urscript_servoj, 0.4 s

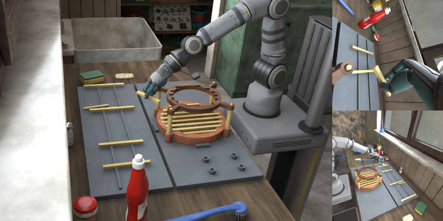R joints -16 4 -8 116 26 10 -59, 537 72 184, 35 -24 -91, 79 59 15, 2, tips 13 27 105, 13 48 106, 5 37 57. Torso joints 538. Base. Camera 793 1138 779, -25 -82 -51, -97 25 6
servoj([-0.2729, 0.0625, -0.1481, 2.0300, 0.4507, 0.1818, -1.0310])
rq_move(248)
set_thumb([0.013, 0.027, 0.105])
set_index([0.013, 0.048, 0.106])
set_middle([0.005, 0.037, 0.057])
set_torso([0.538])
set_base([0.000, 0.000, 0.0000])

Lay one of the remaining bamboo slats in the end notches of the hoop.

servoj([-0.3739, -0.0546, -0.2050, 2.1484, -0.7839, 0.2180, 0.3586])
rq_move(253)
set_thumb([0.013, 0.035, 0.103])
set_index([0.014, 0.041, 0.104])
set_base([0.000, 0.000, -0.0002])
